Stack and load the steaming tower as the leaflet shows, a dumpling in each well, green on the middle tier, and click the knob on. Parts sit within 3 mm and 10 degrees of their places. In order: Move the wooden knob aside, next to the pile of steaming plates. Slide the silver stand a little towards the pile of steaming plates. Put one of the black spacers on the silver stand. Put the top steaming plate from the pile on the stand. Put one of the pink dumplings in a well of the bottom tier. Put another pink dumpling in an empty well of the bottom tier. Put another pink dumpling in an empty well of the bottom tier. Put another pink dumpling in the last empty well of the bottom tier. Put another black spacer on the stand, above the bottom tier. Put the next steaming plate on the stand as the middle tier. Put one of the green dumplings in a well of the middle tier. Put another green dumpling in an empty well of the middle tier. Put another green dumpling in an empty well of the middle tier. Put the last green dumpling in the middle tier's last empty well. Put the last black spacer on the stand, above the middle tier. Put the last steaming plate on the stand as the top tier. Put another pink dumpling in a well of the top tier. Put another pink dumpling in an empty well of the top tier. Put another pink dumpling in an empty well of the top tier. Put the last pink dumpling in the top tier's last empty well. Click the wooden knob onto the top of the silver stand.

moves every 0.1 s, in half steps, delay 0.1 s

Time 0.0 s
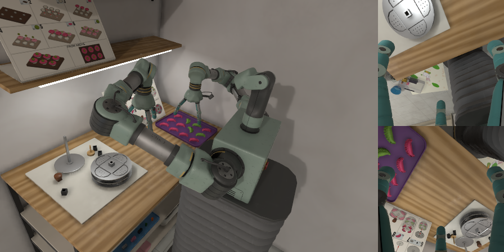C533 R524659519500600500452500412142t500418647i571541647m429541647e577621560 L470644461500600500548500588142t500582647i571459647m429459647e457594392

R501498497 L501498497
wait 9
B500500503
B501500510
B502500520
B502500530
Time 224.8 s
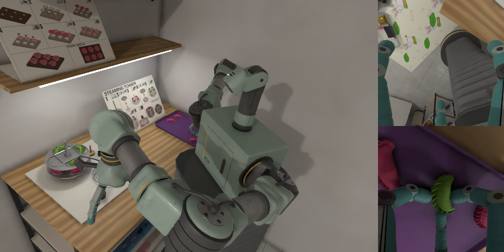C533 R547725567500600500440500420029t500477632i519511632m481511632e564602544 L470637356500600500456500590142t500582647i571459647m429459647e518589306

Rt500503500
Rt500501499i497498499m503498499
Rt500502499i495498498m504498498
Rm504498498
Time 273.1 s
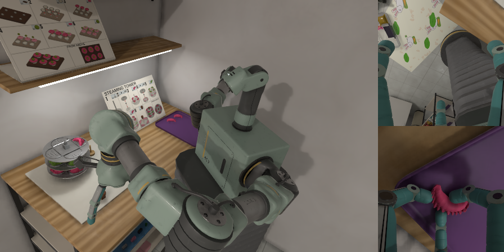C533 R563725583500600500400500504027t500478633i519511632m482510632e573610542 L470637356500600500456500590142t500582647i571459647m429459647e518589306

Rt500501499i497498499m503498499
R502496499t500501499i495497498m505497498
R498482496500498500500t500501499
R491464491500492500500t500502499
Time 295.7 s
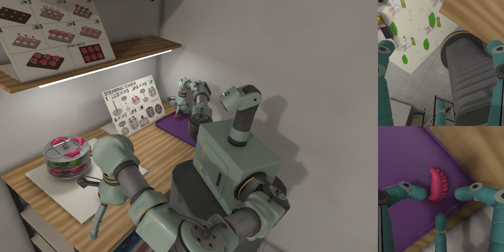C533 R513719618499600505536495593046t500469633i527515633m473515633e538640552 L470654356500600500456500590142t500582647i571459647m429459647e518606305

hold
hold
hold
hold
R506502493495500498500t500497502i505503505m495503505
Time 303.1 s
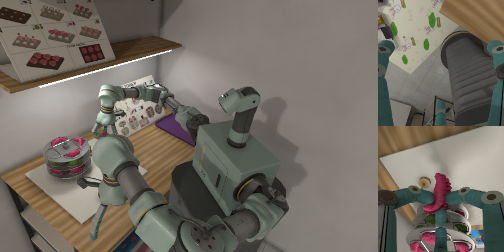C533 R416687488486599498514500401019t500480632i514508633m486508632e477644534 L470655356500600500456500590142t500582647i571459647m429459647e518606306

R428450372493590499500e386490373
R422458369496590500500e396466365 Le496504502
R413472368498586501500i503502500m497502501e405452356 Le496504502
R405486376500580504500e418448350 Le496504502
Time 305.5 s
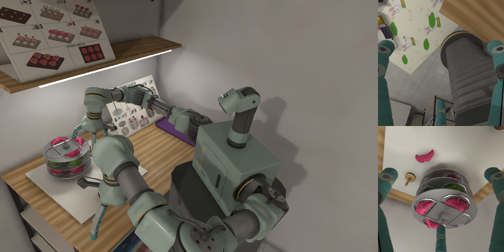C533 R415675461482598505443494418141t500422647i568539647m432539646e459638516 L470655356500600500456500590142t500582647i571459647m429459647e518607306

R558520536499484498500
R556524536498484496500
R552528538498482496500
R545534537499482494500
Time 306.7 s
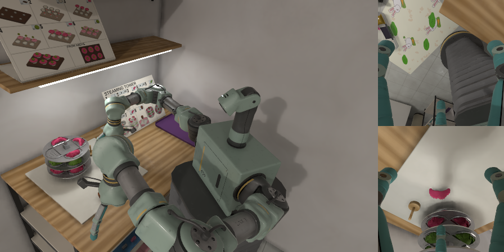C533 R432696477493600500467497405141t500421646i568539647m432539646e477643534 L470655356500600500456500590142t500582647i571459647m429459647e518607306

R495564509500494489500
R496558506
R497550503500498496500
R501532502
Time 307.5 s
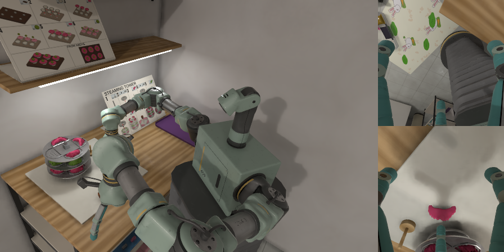C533 R431711479500600500471500404141t500421646i568539647m432539646e476646533 L470655356500600500456500590142t500582647i571459647m429459647e518607306

R495504494500502500500
R488512488500504500500
R483522486500506500500
R486530489
R492532493
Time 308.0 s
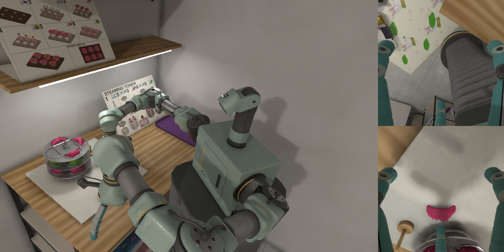C533 R429714477500600500469500405141t500421646i568539647m432539646e474648531 L470655356500600500456500590142t500582647i571459647m429459647e518607306

R499532498
R502520499
R504510500
hold
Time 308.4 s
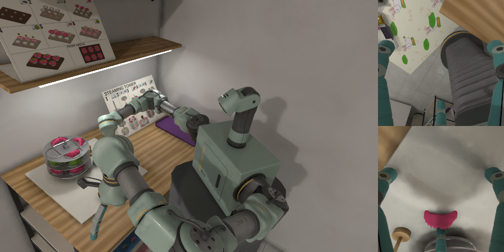C533 R428719477500600500469500405141t500421646i568539647m432539646e473650530 L470655356500600500456500590142t500582647i571459647m429459647e518607306

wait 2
Rt500510500i493496500m508496500
Rt500514500i490494500m511494500
Ri490495500m510494500
Rt500506500i490495500m510494500
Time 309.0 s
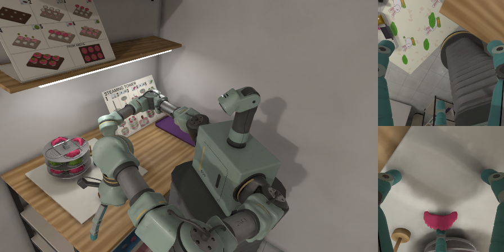C533 R428719477500600500469500405125t500431647i562535647m439535647e473650530 L470655356500600500456500590142t500582647i571459647m429459647e518607306

Rt500504500i490495500m510494500
Rt500504500i490494500m510494500
Rt500505500i490494500m510494500
Rt500507500i490494500m510494500
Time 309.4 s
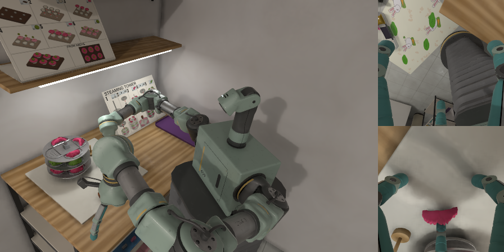C533 R428719477500600500469500405101t500438647i550529647m451529647e473650530 L470655356500600500456500590142t500582647i571459647m429459647e518607306

Rt500509500i491495499m509495499
Rt500509500i496498500m504497500
Rt500509500i497498499m503498499
Rt500504500
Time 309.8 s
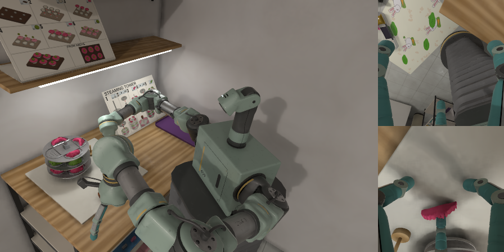C533 R428719477500600500469500405079t500448647i539523646m461523646e473650530 L470655356500600500456500590142t500582647i571459647m429459647e518607306

Rt500505500
Rt500502500i497498500m503498500
Rt500506499i492495498m508495498
Rt500501500i498499500m502499500
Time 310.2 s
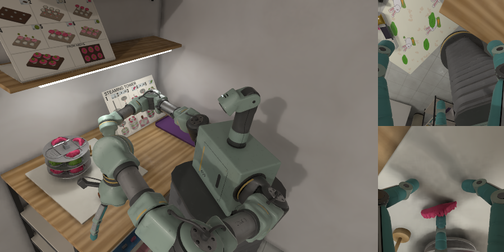C533 R428719477500600500469500405072t500455647i537522646m463522645e473650530 L470655356500600500456500590142t500582647i571459647m429459647e518607306

Rt500501499i502502500m497502500
Rm495503502
R506494499m497502501
R514486502
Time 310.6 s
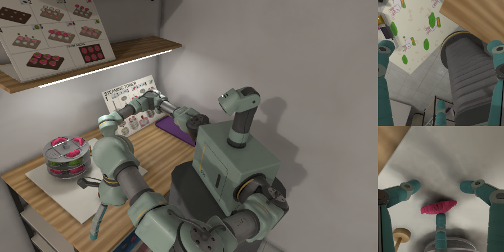C533 R428719477500600500469500405069t500457646i536521645m463521645e473650530 L470655356500600500456500590142t500582647i571459647m429459647e518607306

R523480503
R528478505
R533480505
R536484506
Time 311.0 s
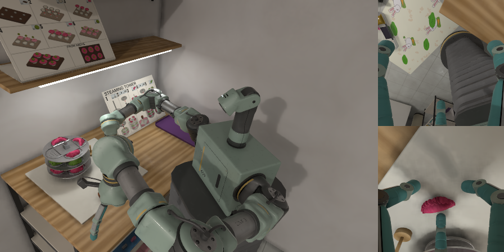C533 R431717477500600500469500405071t500457645i537522645m462522646e475648532 L470655356500600500456500590142t500582647i571459647m429459647e518607306

R536488508
R536492508
R536492508
R538490507
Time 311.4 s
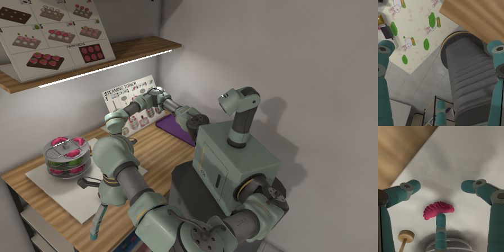C533 R436715478500600500469500405071t500457645i537522645m462522646e478647534 L470655356500600500456500590142t500582647i571459647m429459647e518607306

R533486505m501500499
R526478504
R516476502
hold
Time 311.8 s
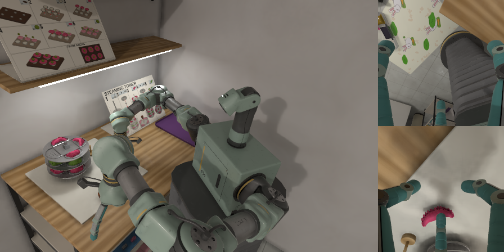C533 R441713480500600500469500405070t500457645i537522645m463522645e482645537 L470655356500600500456500590142t500582647i571459647m429459647e518607306

R504490500
hold
hold
R488496497500496500500t500504496i497498495m504498495
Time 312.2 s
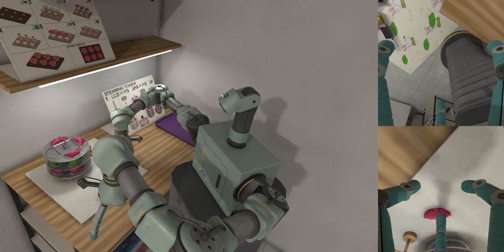C533 R442712480500600500469500405070t500457645i537522645m463522645e482644537 L470655356500600500456500590142t500582647i571459647m429459647e518607306

R475496494501488502500t500509492i490494487m510494487
R465496491501474502500t500511488
R468498492500458500500t500510495i495496499m506496499
R473498493500442500500t500497501i500499498m501499498
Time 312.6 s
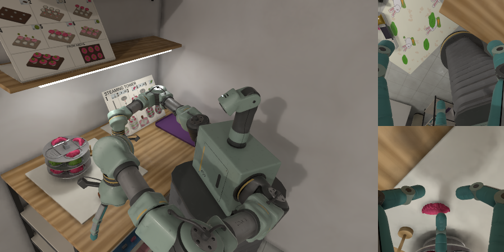C533 R438712479500600500477500403048t500468635i527516634m473516634e480645536 L470655356500600500456500590142t500582647i571459647m429459647e518607306

R478498495500428500500t500497500i499499498
R480498496500420500500t500499496
R483498497500416500500t500504497i498499498m502499498
R485498496500414500500t500503498i500501500m499500500e484498489
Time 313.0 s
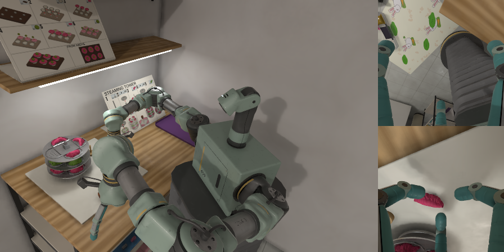C533 R434712478500600500517500401047t500467634i526515633m474515633e477646534 L470655356500600500456500590142t500582647i571459647m429459647e518607306

R485498496499412503500i501501500m499500500
R485496496499412503500
R485498496501412502500
R485498496500414500500
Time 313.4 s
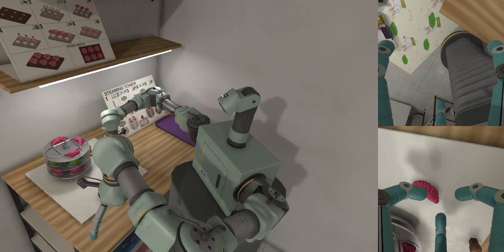C533 R431712478500600500562500421046t500469633i527516633m473515632e476646532 L470655356500600500456500590142t500582647i571459647m429459647e518607306

R485498496500416500500
R485500496500420500500
R487502495500426500500
R488506497500438500500
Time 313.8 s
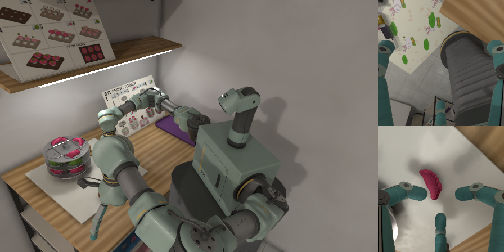C533 R428713477500600500591500458046t500469633i527516633m473515632e474646531 L470655356500600500456500590142t500582647i571459647m429459647e518607306

R488512497500450500500
R492520497501466502500
R497526497501478502500
R499522498
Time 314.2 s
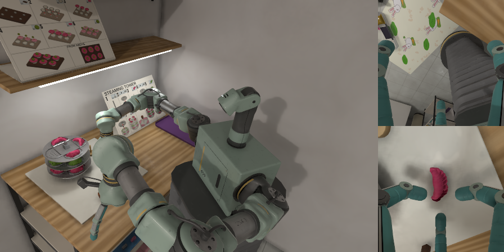C533 R425715477500600500599500484046t500469633i527516633m473515632e472647529 L470655356500600500456500590142t500582647i571459647m429459647e518607306

hold
hold
hold
hold
R504510500500498500500
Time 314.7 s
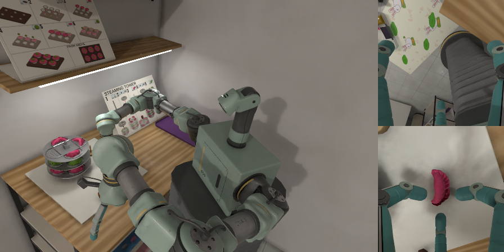C533 R425718477500600500599500488046t500469633i527516633m473515632e472648529 L470655356500600500456500590142t500582647i571459647m429459647e518607306

R506522499500496500500
R506530499500494500500
R505528498
R504518498
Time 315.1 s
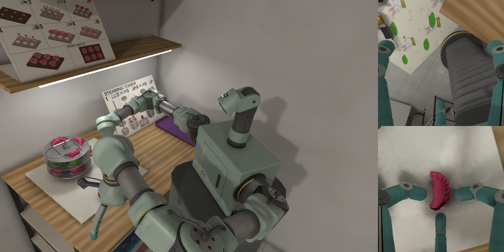C533 R426722477500600500599500490046t500469633i527516633m473515632e472649529 L470655356500600500456500590142t500582647i571459647m429459647e518607306

R504508498
hold
Rt500499500i499499500m501500500
Rt500501500i496498499m504498499
Rt500502499
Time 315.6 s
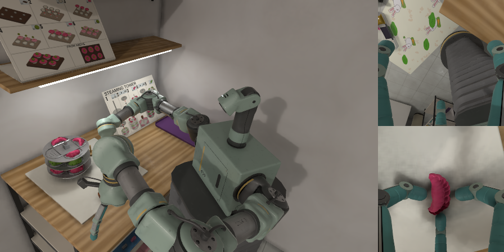C533 R426723477500600500600500490046t500469633i526515632m473515632e472650529 L470655356500600500456500590142t500582647i571459647m429459647e518607306

Ri497498499
Rt500502499i498498499m502499499
Rt500503499i497498499m503498499
Rt500505501i497498501m503498501
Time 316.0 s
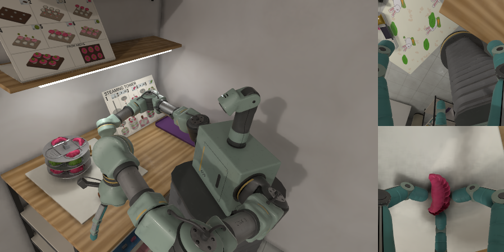C533 R426724477500600500600500490038t500471632i523513631m477513631e472650529 L470655356500600500456500590142t500582647i571459647m429459647e518607306

Rt500508501m505497501
Rt500501500i498499500m501500500
Rt500503500i496498500m503498500
Rt500503500m504498500
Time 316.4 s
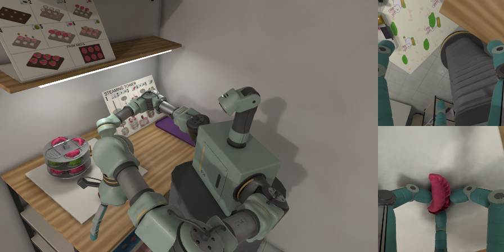C533 R426724477500600500600500491030t500477632i520511632m480511632e472650529 L470655356500600500456500590142t500582647i571459647m429459647e518607306

Ri496498501m503498501
Rt500504500m503498500
R503496501t500501499i498499499m502499499
Rt500502499i496498498m504498498
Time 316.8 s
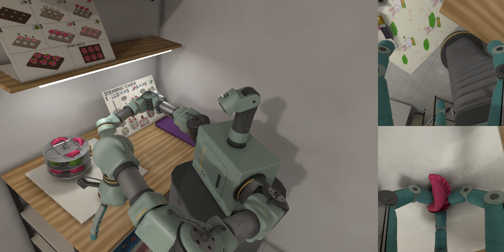C533 R426723477500600500600500491022t500480633i516510633m483509633e472650529 L470655356500600500456500590142t500582647i571459647m429459647e518607306

Rt500502499m504498498
Ri497498498
Rt500502499
Rt500502499i498498499m503499499
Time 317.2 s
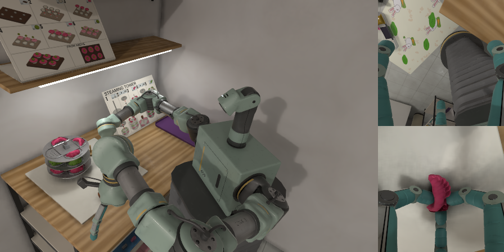C533 R426724477500600500600500491018t500481632i514509631m486508631e472650529 L470655356500600500456500590142t500582647i571459647m429459647e518607306

hold
R502492499t500502499i498498499
R501472497500502500500
R502444495499508503500
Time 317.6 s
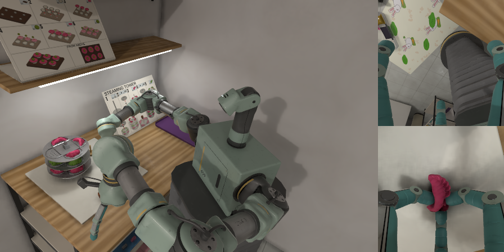C533 R426723477500600500600500490017t500482632i513508631m487508631e472650529 L470655356500600500456500590142t500582647i571459647m429459647e518607306

R498406486498524505500t500502500i498499500
R494380476497544508500t500501500i499499500m501499500
R486368464495566509500
R479374459495580509500
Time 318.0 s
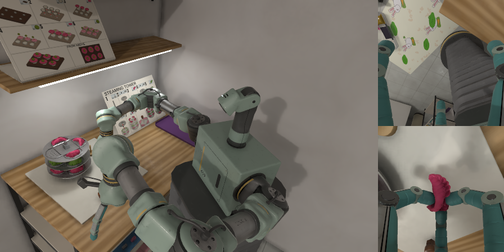C533 R424706474496600499595503470016t500482632i513508632m487508632e472646529 L470655356500600500456500590142t500582647i571459647m429459647e518607306

R474390457494588507500t500501500m501500500
R468406457496592506500
R462420458496594506500
R455432459498594505500m500499500
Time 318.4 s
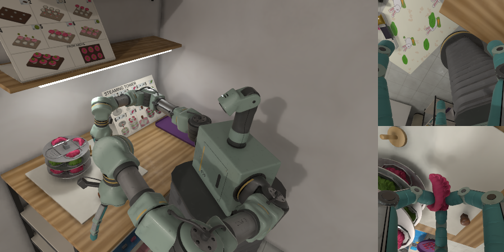C533 R419691468492600499573505432017t500482632i513508632m487508632e467644525 L470655356500600500456500590142t500582647i571459647m429459647e518607306

R448442457498594505500i500500501
R444452457498594505500
R437460458498592505500e449480424 Le498502501
R431468458498592505500i499499499e452474423
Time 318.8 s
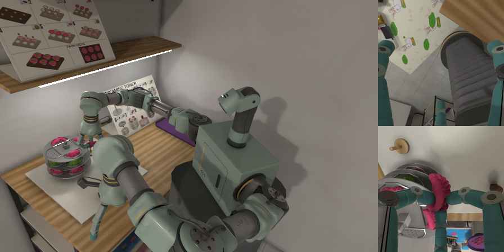C533 R409682460490599503521505402017t500483632i514508633m486508632e457641512 L470655356500600500456500590142t500582647i571459647m429459647e518606306

R426476461499592507500e456470421
R422482463497594508500e455472415
R418490464496594511500e458476411
R412496465494592511500e460484406
